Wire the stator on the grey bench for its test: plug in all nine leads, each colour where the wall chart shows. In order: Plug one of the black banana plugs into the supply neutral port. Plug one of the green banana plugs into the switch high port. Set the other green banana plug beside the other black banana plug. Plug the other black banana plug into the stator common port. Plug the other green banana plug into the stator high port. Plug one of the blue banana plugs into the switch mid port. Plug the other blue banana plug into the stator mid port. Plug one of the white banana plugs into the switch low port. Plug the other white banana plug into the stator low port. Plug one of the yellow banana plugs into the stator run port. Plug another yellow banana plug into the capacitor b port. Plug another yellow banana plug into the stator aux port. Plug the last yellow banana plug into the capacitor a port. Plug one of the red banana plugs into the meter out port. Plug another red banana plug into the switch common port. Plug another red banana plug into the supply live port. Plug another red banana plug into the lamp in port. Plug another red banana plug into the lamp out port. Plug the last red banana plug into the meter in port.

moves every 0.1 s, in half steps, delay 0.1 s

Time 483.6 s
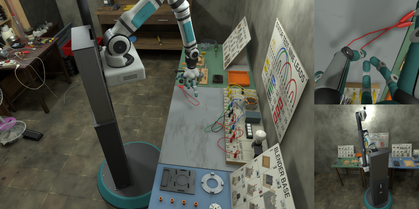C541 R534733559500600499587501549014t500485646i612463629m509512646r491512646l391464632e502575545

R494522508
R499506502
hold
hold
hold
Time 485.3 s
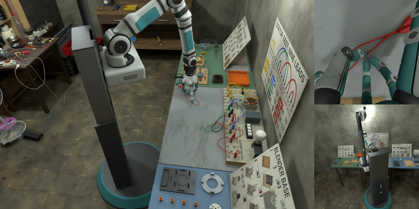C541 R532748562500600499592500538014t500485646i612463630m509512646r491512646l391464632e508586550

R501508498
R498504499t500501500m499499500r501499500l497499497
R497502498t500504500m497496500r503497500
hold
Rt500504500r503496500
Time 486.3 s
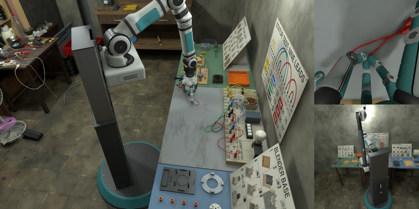C541 R533749562501600500592499538001t500493647i612463630m506507648r495506648l391464632e508588551

Rt500507500m494494499r505494499
hold
Rt500508495m494495496r506495496
Rt500512492i497501503m491492494r509492494l500501500
R501508488t500514490i494502506m490490493r510490493l503501503
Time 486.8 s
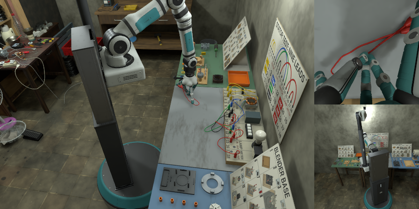C541 R533749562501600500592499538000t500493650i612463630m506504650r494504650l391464632e508588550

R508508476t500513492i493503506r510491494l506502505
R518508464502498501500i493503506l505502504
R527506455500494500500i494502505l505502504
R534506450499494502500i494502505l504501503
R536506450499494502500i495502504l504501502
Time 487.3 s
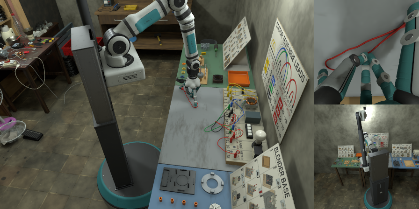C541 R538749555500600501591499541000t500494649i603466637m508502650r495503650l398467638e511588545

R536506450500494500500i497501502l502500501
R534506450498492499500
R535506451498492499500l504501502
R535506451498494499500
R535506451498494499500l505502503
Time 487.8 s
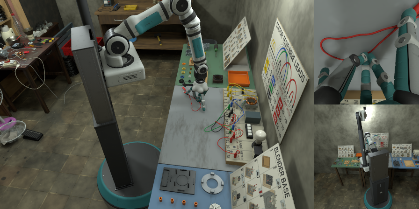C541 R548749543500600501588499547000t500494649i597469642m508502650r495503650l402468641e514590535

R532506452499494502500l505502503
R528506458499494502500
R520506468i504499497m489491493
R512506479t500511493m491493495r508493495l499500499
R504506488t500502496i511496492m496500497r503500497l490497493
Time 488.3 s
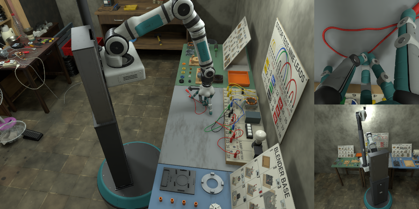C541 R555749533500600501586500551000t500494649i597469642m508502650r495503650l408470644e517592528

Rt500492499i510496492m499505496r498507497l487496492
Rt500491499i515495487m503510498r495510499l487496491
Rm506515499r493513500l488496491
Rm503511499r495510499l491497492
Rt500497500m501509499r496508499
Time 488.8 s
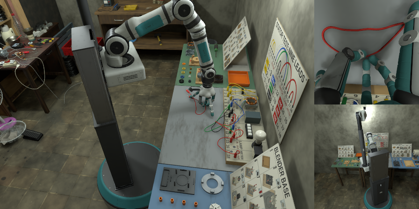C541 R556750532500600500586500551012t500486647i607465634m510510647r492510647l392465633e517593527

Ri507498494r497505499
Rm499500500r500501500
Ri504499496m499498501r501498501
Rt500498501
Rt500500499m501500500r499500500
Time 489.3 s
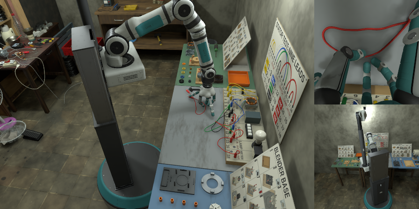C541 R556750532500600500586500551019t500484646i611464631m510515646r490515646l387464629e517593527

Rt500504498m499498498r501498498l502500502
R498494499t500503499m500499499r500499499
R500484500t500497500m502502500r498502500l501500501
R500470500t500489501m505507501r495506501l499500499
R498460499t500488501m506508501r495507501
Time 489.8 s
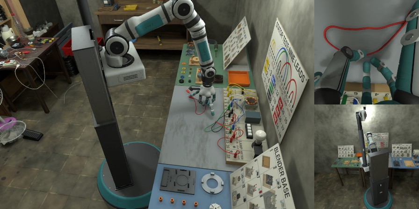C541 R556748532500600500586500551018t500484645i609465633m510514646r489515646l389464630e517591527

R496458499500510500500t500492501
R496466502500526500500
R489474511500542503500
R483478522505554504500
R474486530506562505500
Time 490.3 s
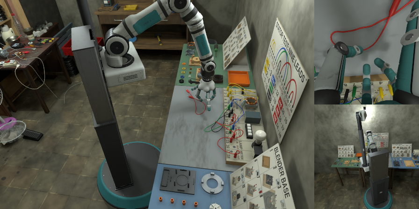C541 R554739534499600501596501529036t500474647i609465633m515521646r485521646l387463629e513584527

R469494534505564506500
R469498537504564505500
R469500537502566507500
R469498537502566507500
R469498537502564507500
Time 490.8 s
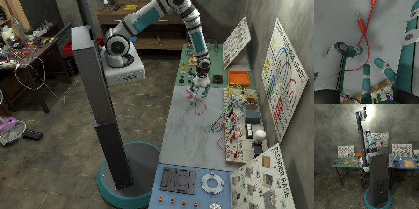C541 R546738544496600506595506468036t500474647i609465633m515521646r485521646l387463629e510581532

R470500535501562508500
R473502532501558508500
R479506524502550507500
R486512515502536504500
R492512507502522504500
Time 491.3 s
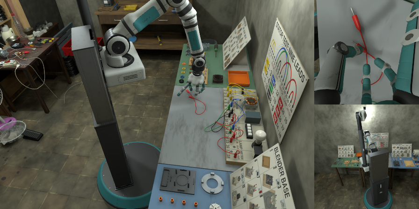C541 R540739553493599509564512424036t500474647i609465633m515521646r485521646l387463629e509581537

hold
hold
R498498496500496500500
R496498495500486500500
R495498494500474500500
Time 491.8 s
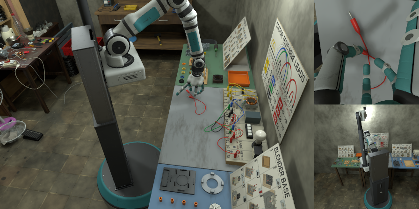C541 R539740554492599510561513422036t500474647i609465633m515521646r485521646l387463629e510582538

R493498492500468500500
R493498492500468500500
R495498491500468500500
R495500491498470499500
R495500494500482500500
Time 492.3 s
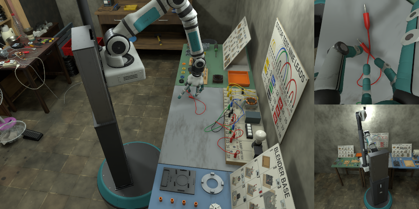C541 R538740552489599507581513443036t500474647i609465633m515521646r485521646l387463629e510582538

R497498498500494500500
hold
hold
R489516507501504498500
R482532514501506498500
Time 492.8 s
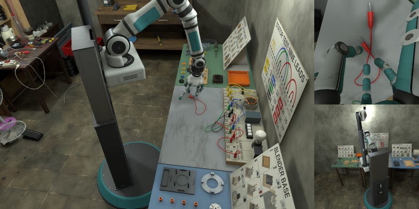C541 R537740552490599506584512447036t500474647i609465633m515521646r485521646l387463629e510582538

R485536509
R496530502
R502524497
R504516495t500502500m499499500r501499500
R501510496t500505500m497496500r503496500
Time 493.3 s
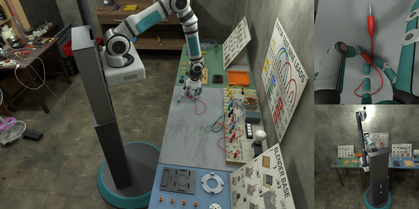C541 R535749554490599507583512445036t500474647i609465633m515521646r485521646l387463629e513589540

R500506497t500501500
Rt500499500
R494506501t500502499m499500500r501500500
Rt500505498i502499498m499500499r501500499l504501504
R492504501t500505499i500499500l505502505
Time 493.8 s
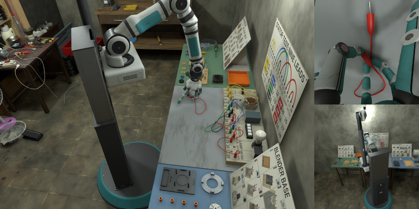C541 R536750554490599507583512445027t500477646i609465633m512517646r488516646l387463629e513590540

Ri499500501l506502505
R494502501i499500501m500499500l504501503
Rl503501502
R496502499503500502500i498501501l504501503
R497502498509500512500l505502504
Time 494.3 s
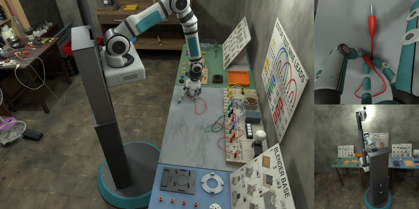C541 R535750554490599507583512445026t500480645i608465634m512518645r488517645l394466635e513590541

R500500497513500523500
R501498496518500526500i496501503
R502498494519500528500
R501498496519500528500
R501500496518500526500
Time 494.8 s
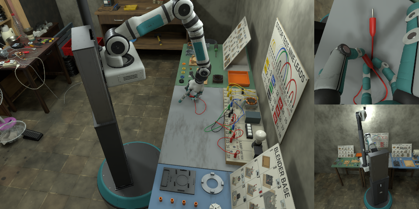C541 R535749554470593520578536448024t500480646i603466637m512516645r488516645l399467638e517595534

R500500497511500516500i499501501
hold
hold
R500500497509500515500
R504498495518500526500i501500499m501502501r500501501l499499499
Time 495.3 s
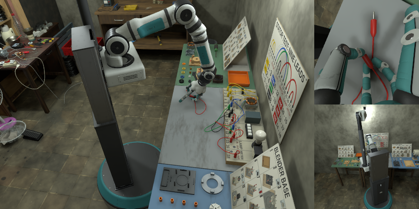C541 R535749554461588527573548451024t500480646i602467639m512516645r488516645l399467639e519599531

R506500492521500532500t500499500i502499498l498499498
R505500494521500532500i503499497r499502501l497499497
R504500495521500532500i504498497l496499497
R502502497521500529500l496499497
R500504497514500518500t500498501i508497494m500502502r499505503l491497493
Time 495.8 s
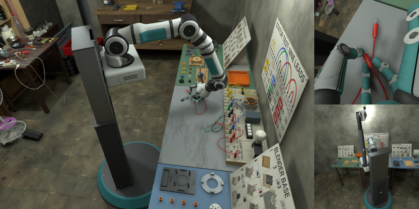C541 R537747553438567541556574463023t500479646i605466636m512515645r488514644l395466636e524615524

R496504499i507498494r499506503
Rt500499501m501505503r498508504
Rm501506503r499509504
Ri503499497r499509504
Rm501506502r499510503
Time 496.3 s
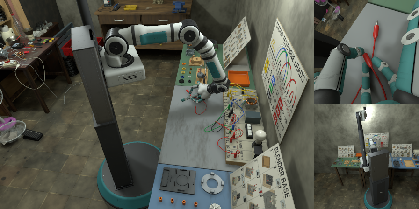C541 R537747553435563543552578466024t500478647i610464632m513515646r488514646l388464630e524621522

Rm501506502r498510503
Rm501507502r498511503
hold
Rt500502500i501500499m499501501r501504502
Rt500505500m497497500r503499501
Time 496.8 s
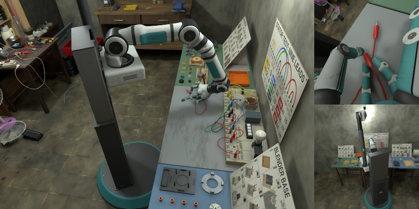C541 R537747553435563544552578466025t500478647i612464630m512516647r487515646l388464630e524621522

Rt500505500r503498501
Rt500505500m497497500r504499500
Rt500506497i501499499m495496497r505498498l501500500
Rt500512493i499500501m491491493r509493494l503501503
Rt500500501i503499497m498500500r502502501l499500499
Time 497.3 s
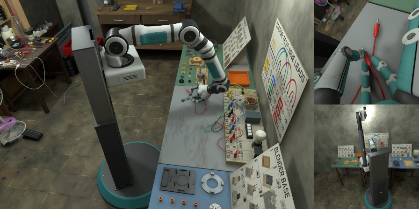C541 R537748553435562543552578466012t500486645i611464631m510511646r490509645l388464630e524621522

R497500500502500501500t500498501i502499498m500501500r501503501
Rt500503498i500500499m497497498r503500499l501500500
Rt500511494i496501503m493492495r507494496l504501504
Rt500510495i493502506m494493496r506495497l506502505
Ri494502505l506502505
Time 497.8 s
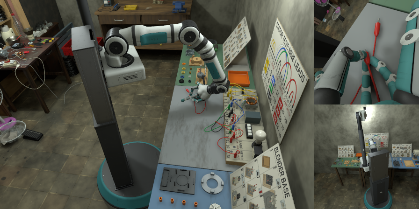C541 R537748553435562544552579466008t500488645i607465634m508510645r492508645l392465634e524622522

Rt500507496i496502503m495495496r505497497l506502505
R498494499t500509495m494493495r506495496l505502504
R498480493t500516489m490487490r510490491l502500501
R499464489t500522485m487483486r513485487l501500501
R499448482501500498500t500522485i502499498
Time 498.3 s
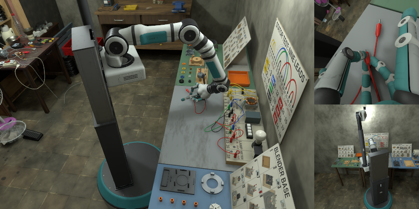C541 R536745552435562544552579466007t500489645i598469641m508510645r492508645l399467639e524620522

R501436473502496491500t500521485m487483486
R504426460506488479500l501500500
R505420445509482469500i503499498
R506424424509478462500l502501501
R507434407509476459500l504502503
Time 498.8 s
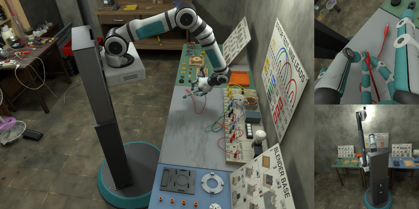C541 R538727541443571541568569475007t500489644i596469643m508510645r493507645l401467640e520599517

R508452395506476459500l506502503
R509468388506476459500
R508478385506472459500l502501501
R510480383502470461500l503501501
R510482383498468460500l504501502
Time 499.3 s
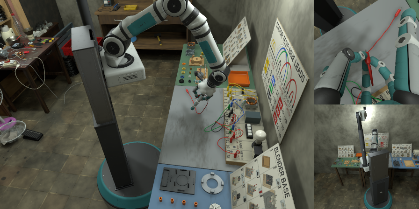C541 R541717511466587536593537499007t500489644i597469642m508510645r493507645l406470643e509578502

R508484385495468461500
R511486385495468461500
R516488385492466461500
R526492388488464463500
R537498394486464466500
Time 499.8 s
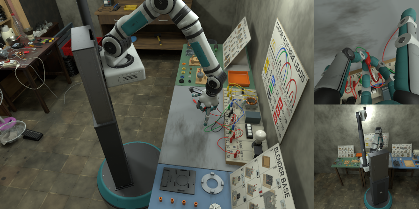C541 R545714479491596525596502529007t500489644i597469642m508510645r493507645l411471645e499570489

R549506401485464468500
R559512411486468469500
R561516428487474475500
R560522443491482483500
R569532444495492491500
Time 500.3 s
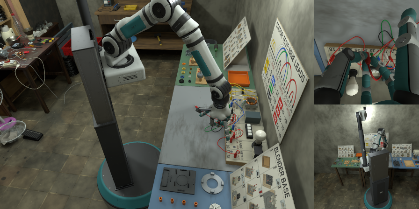C541 R560717454511598514581483556007t500489644i597469642m508510645r493507645l411471645e498575480

R573540442498498496500
R564548451
R548552464
R530550478
R516540489
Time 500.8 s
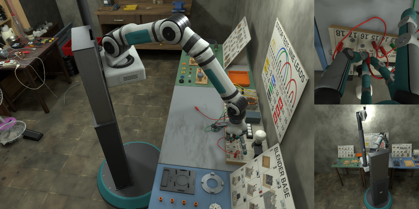C541 R577729441513598513579482558007t500489644i597469642m508510645r493507645l411471645e506595473

R507522498
hold
hold
hold
hold
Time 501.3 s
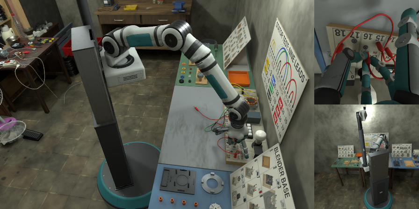C541 R579734440513598513579482558007t500489644i597469642m508510645r493507645l411471645e508601471

R498498503
R496498505
hold
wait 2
R499502502499500502500t500524481m485480482r515482483
R502506501499500504500t500525480m484479482
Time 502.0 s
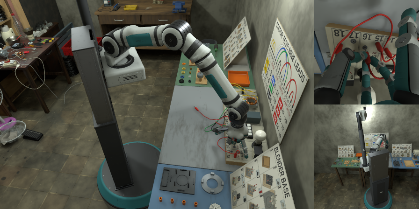C541 R579734440513598513579482558007t500489644i597469642m508510645r493507645l411471645e508601472

R500508503
R499508502m484479481
R497508500500500500500
R497508500
R497508500
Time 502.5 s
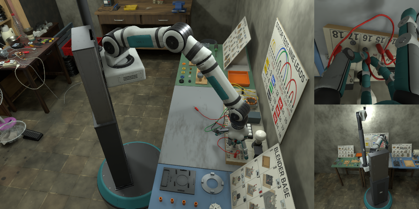C541 R579736441511599512580484558006t500490644i597468642m508510645r493507644l411471645e509604472

R499510502
R499506502
hold
hold
R496504502
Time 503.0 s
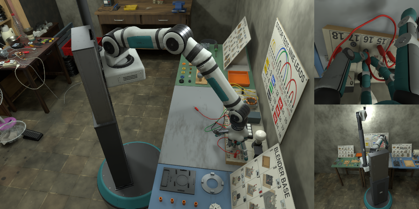C541 R579738440511599512580484558006t500490644i597468642m508510645r493507644l411471645e509606472

R496508502
R496514502
R494514501
R492516501
R492518501
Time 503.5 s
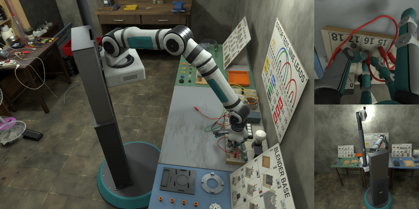C541 R579739440511599512580484558006t500490644i597468642m508510645r493507644l411471645e509607471

R494520501
R498520499
R494518498
R491520498
R493522499
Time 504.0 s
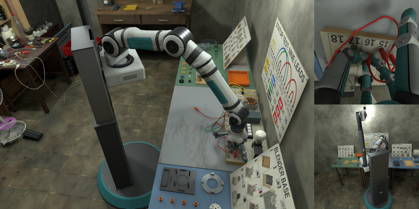C541 R579741440512599513580483558006t500491643i597468642m508511645r493508644l411471645e509608471

R494522501
R493522502
hold
R494522501
hold
R494520501t500522483i503499498m484478482
R496510502t500515489i504499497m489484488r510488489l496499498
R499498502t500499499i510497492m498497497r501500498l490497494
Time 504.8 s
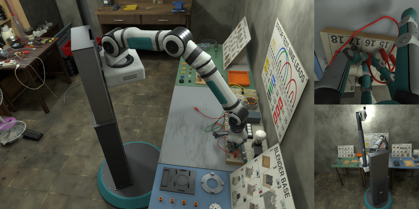C541 R579741440512599512580483558006t500491642i598468641m508511645r493508644l411471645e509609471

R499498502t500488504i508497493m505506501r495509502l480494487
R497498500t500486504i515495488m506507501r494511503
R497494500t500486504m506508502r494512503l488496491
R497490500t500494502m505506502r497505502l492497494
R498484503t500499500i504499496r499501500
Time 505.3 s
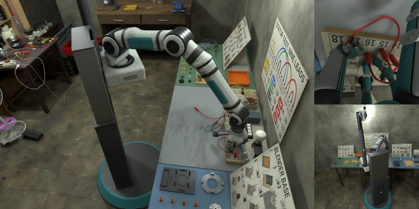C541 R579741440511599513580484558030t500476647i610464632m513518646r487519647l391465633e509608471

R498476503t500502500i502499498m500500501
R499466502504500508500i502499498m499499500
R500458500506498518500m498498499
R498454503508498522500i501500498
R495448506510498526500l499500499
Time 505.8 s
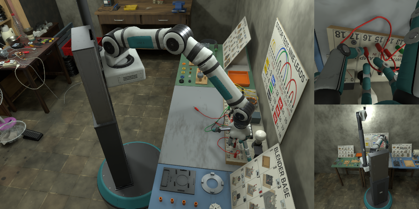C541 R579733440503599516580489558030t500478647i613463629m514519647r486518646l388463630e509606472

R493444509511498529500
R490444513510498526500
R489442514506498515500i500500501
R490444513i499500502
R493462509i500500501
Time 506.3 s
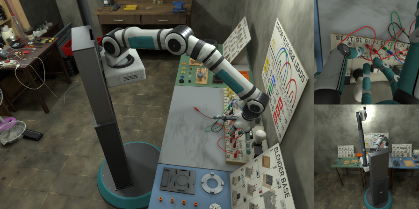C541 R576718443484596523581500559029t500478647i613463629m513518646r486518646l389464631e510607473

hold
R497498500
R497498500
hold
hold
R488500526498512503500t500498499m501501500r499501500
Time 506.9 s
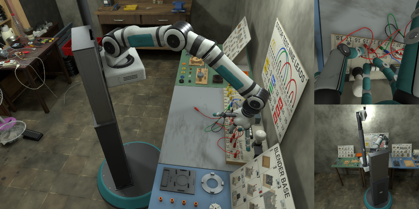C541 R576715444483596523581500559029t500478647i613464629m513518646r486518646l389464631e510603474

R476504550494526505500t500496499m502503500r498503500
R466506570487538507500t500497500
R458508584485546509500r499502500
R452510597487554507500
R447512603489560507500
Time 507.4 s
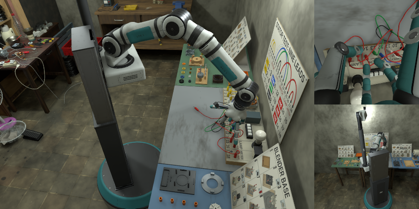C541 R569717458484597520593508535036t500474647i613464630m515521646r485521646l389464631e509591481

R445514607489564507500
R447514608488564509500
R447512611488564509500
R445512609488564506500
R447512608491564505500
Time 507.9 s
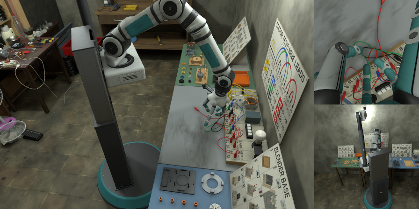C541 R556721487488598517596516475036t500474647i613464630m515521646r485521646l389464631e506577495

R448516606494564505500
R451528599492562504500
R457542585491558505500
R468550561492548504500
R479552540495536504500
